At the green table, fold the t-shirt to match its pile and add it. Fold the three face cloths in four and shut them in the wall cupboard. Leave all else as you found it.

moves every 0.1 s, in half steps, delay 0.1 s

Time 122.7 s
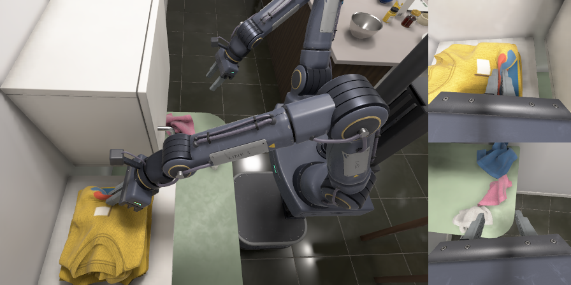C558 R510666421451587490479500598059e598577462 L450642297428568484496520598006e563572316

L501508502506502500500
L501508504
L503506505
L503500503
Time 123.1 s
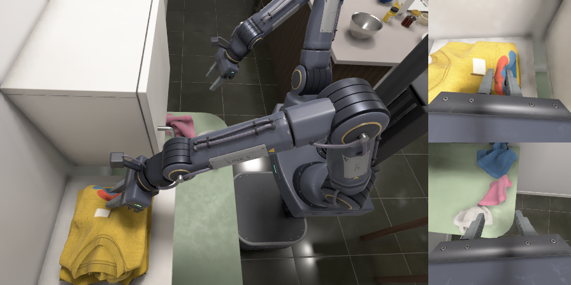C558 R510666421451587490479500598059e598577462 L449644298428568486497517598030e563573315

L503498503
L501496504
L502496509506500500500
L503494511510500501500
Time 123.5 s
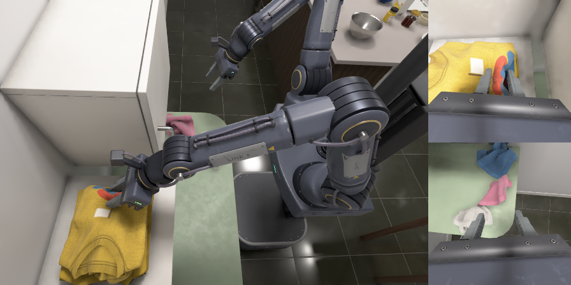C558 R510666421451587490479500598059e598577462 L449643299429569487497515599030e563572315

L503486511514500502500
L507478514518500501506
L511464507
L516452496504500501515
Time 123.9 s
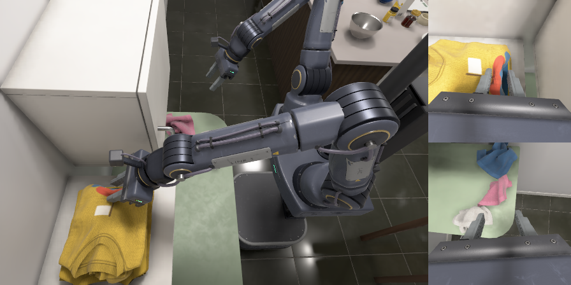C558 R510666421451587490479500598059e598577462 L450639301428570494497505600036e566571311

L525448492502500499500
L534450488502500494518
L552458483503500488500
L573462475504500485522e553482481
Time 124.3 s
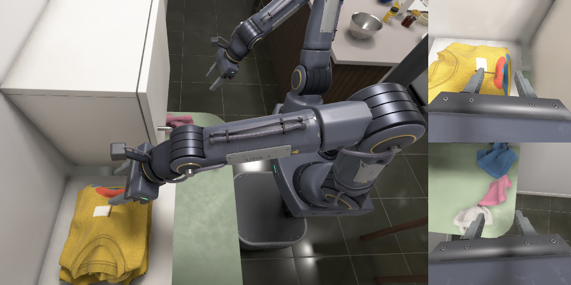C558 R510666421451587490479500598059e598577462 L458629299431573495497504600063e574567307

L583464474505500483500
L583464476505498481519
L582468478506498479500
L584472480504500478512
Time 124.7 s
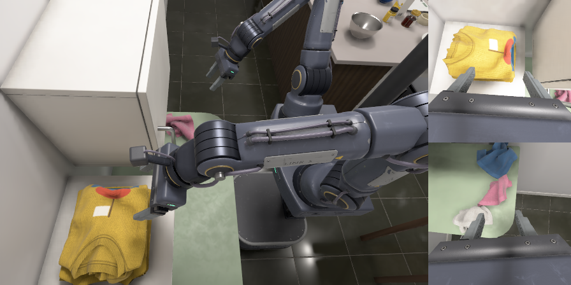C558 R510666421451587490479500598059e598577462 L475621294442582498497500600096e587564301

L588476481502500476500
L585478483501500473503
L565484488502500478500
L539490494502500486500
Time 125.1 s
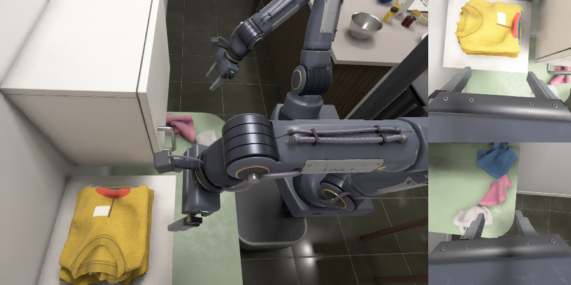C558 R510666421451587490479500598059e598577462 L492617290457590499497500600110e595564295

L519496497500500494500
hold
hold
L502498501
L500498500
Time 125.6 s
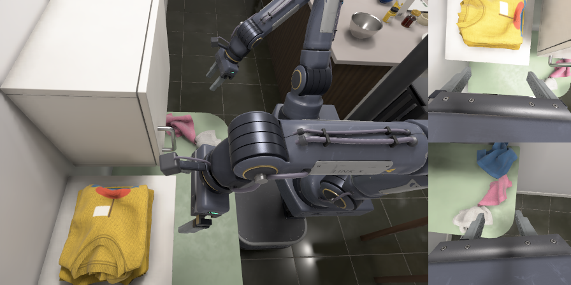C558 R510666421451587490479500598059e598577462 L494616290459591499497500600110e596564294

L484502498499500504500
L464508497499500510500
L441516497500500515500
L425518495499500518500
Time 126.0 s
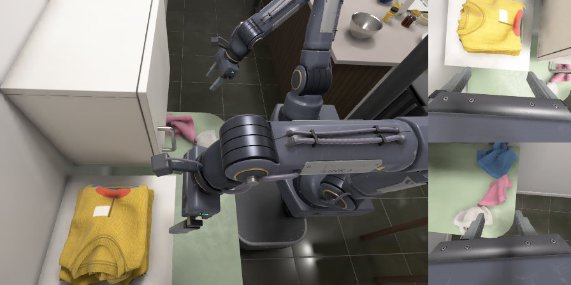C558 R510666421451587490479500598059e598577462 L486618290454589499497500600110e591564297

L417520495498500522500
L419518495500500523500
L419518495500500523500
L415518494498500522500
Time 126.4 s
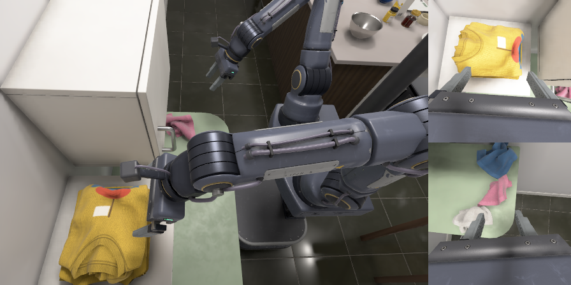C558 R510666421451587490479500598059e598577462 L467623289441580498497500600110e579566302

L419520495499500520500
L425520495499500520500
L445528498
L463538501500500506500
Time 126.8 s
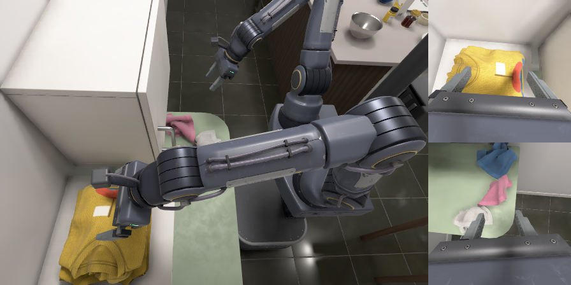C558 R510666421451587490479500598059e598577462 L451629288432573498497500600110e567571303

L477540502
L484538500
L492534500
L498530499
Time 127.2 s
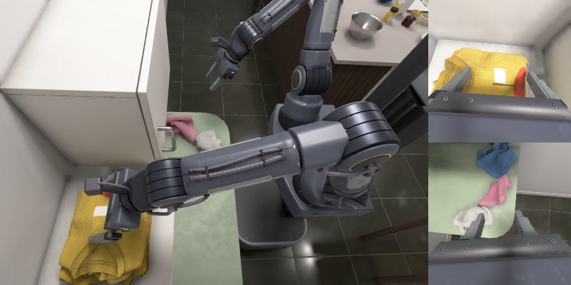C558 R510666421451587490479500598059e598577462 L447637288431572498497500600110e562574303

L502526501
L504526501
L504520499
L502512499
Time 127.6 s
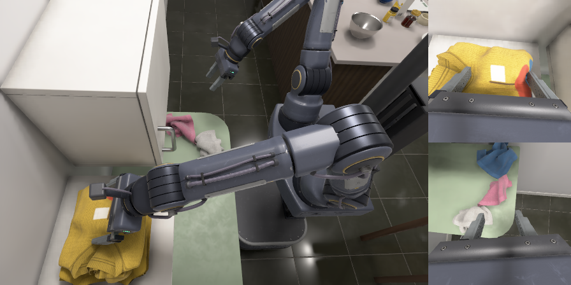C558 R510666421451587490479500598059e598577462 L447642288430572498497500600110e561575303

L502508499
hold
hold
hold
L504496499e498500508
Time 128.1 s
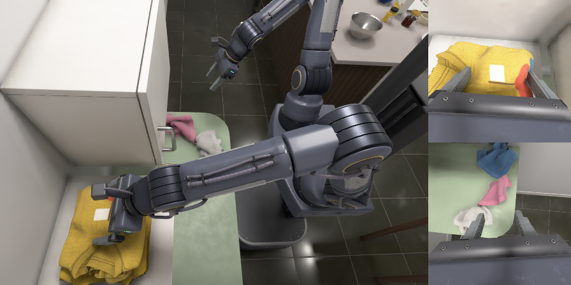C558 R510666421451587490479500598059e598577462 L447643288430571497497501600110e561575303

L506484500e504496507
L508468502
L509452498
L511446499
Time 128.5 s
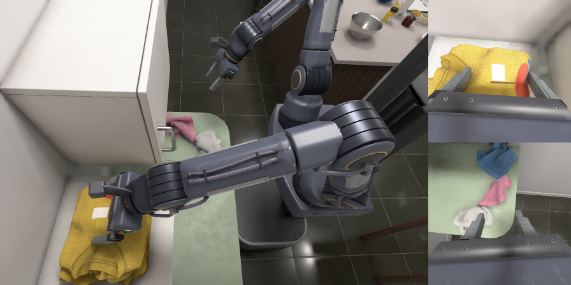C558 R510666421451587490479500598059e598577462 L448637288430572498497500600110e563573304

L516450502501500498500
L540466504500500494500
L568476507501502490500
L582484509501502488500
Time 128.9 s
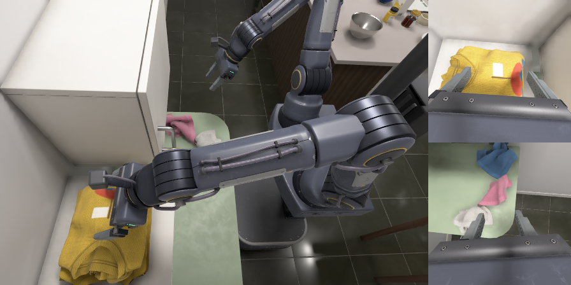C558 R510666421451587490479500598059e598577462 L456629289434575498497500600110e571569304

L584486510501502488500
L582486509499502487500
L582486509499504487500
L584486510501504488500
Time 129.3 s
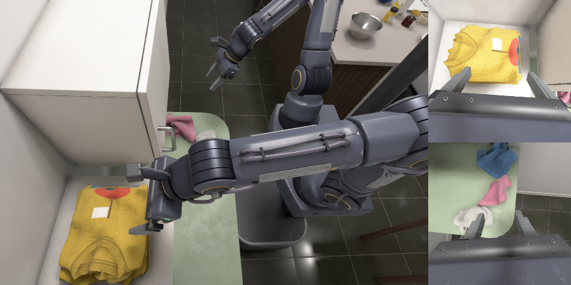C558 R510666421451587490479500598059e598577462 L474626291440580499499500600110e586565300

L584486510501502488500
L584486510499502487500
L578486510499502487500
L558490507501502490500
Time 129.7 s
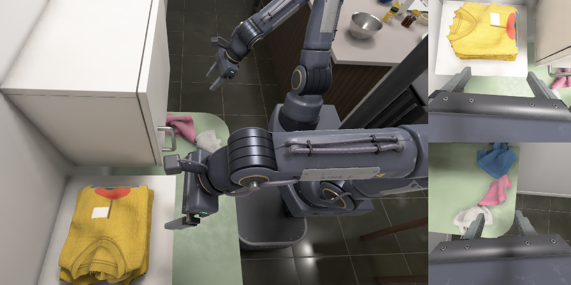C558 R510666421451587490479500598059e598577462 L491623293447585500501500600110e600564291

L536494503
L516496502
L506498502501500498500
hold
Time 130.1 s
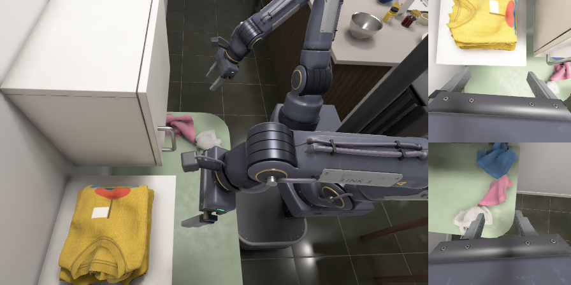C558 R510666421451587490479500598059e598577462 L496622294450586501502500600110e603565288

hold
L482500497499500504492
L460502494498498506475
L436506492499498510500
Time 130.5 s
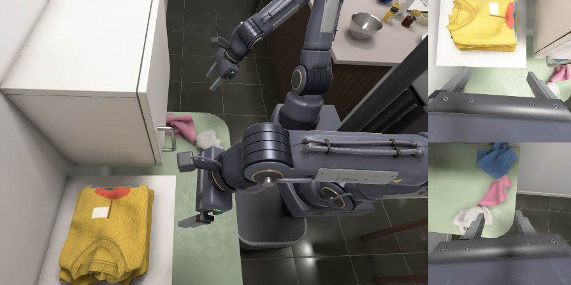C558 R510666421451587490479500598059e598577462 L491623293448586500501500600110e600564291

L418510489500498515460
L410510487500498516468e427504549
L408510486500496516465
L408510486500496516500
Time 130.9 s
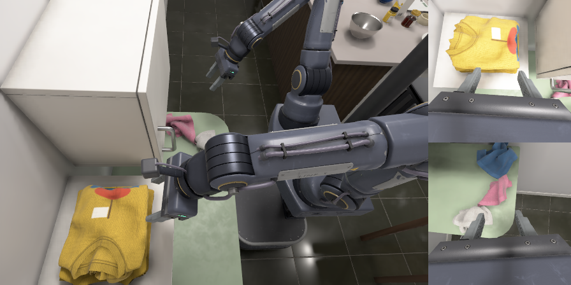C558 R510666421451587490479500598059e598577462 L472625291440580499499500600057e584565301

L410510487500496516479
L412508487500498515500
L416510488500498515500
L432522493
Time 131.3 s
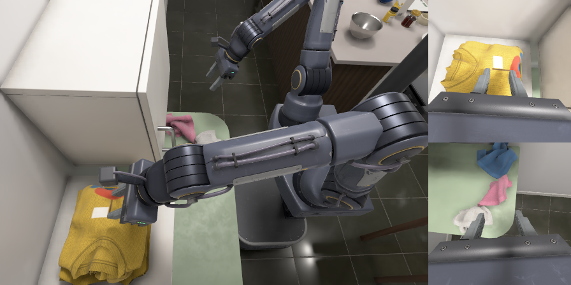C558 R510666421451587490479500598059e598577462 L452628288432573498497500600036e568571304

L451530498
L467530500
L478532498
L490530499
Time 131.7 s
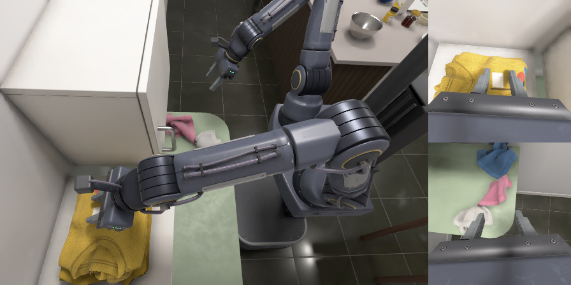C558 R510666421451587490479500598059e598577462 L444635288431572498497500600036e559576305

L498528499
L502530501
L501530498
L501522498
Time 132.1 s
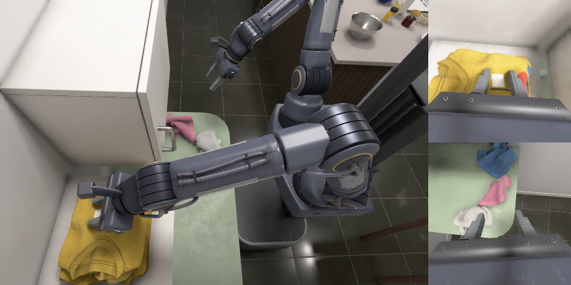C558 R510666421451587490479500598059e598577462 L443641288431572498497500600036e557577304

L502516501
hold
hold
L502512501501500498500
hold
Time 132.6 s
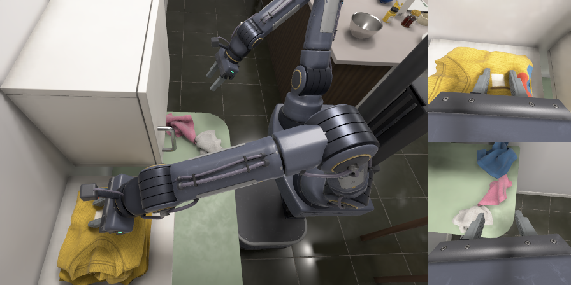C558 R510666421451587490479500598059e598577462 L443642288430571498497500600036e557577304

hold
L504510501
L506500502
L508486500
